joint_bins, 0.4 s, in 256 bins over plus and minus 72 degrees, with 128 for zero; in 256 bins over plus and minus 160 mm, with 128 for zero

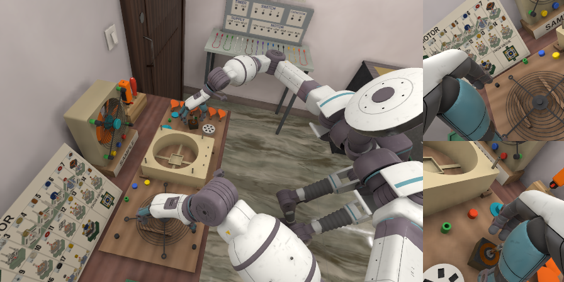R joints 115 79 -73 116 70 -65 35, 713 -411 884, -1 0 -100, 100 9 -1, 65, tips 21 15 153, 34 101 155, 9 101 155. L joints 133 45 -79 94 77 -72 30, 863 164 1017, 0 0 -100, -94 34 0, 119, tips 22 14 152, 30 -130 154, 6 -130 154. Torso joints 270. Base. Camera 860 443 1697, -20 -64 -74, -98 17 11

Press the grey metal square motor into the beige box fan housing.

125 128 127 128 125 131 130 140 128 128 128 128 128 128 128 128 128 128 128 128 128 128 128 128 255 128 128 128 128 128 128 128 128 128 128 128 128 128
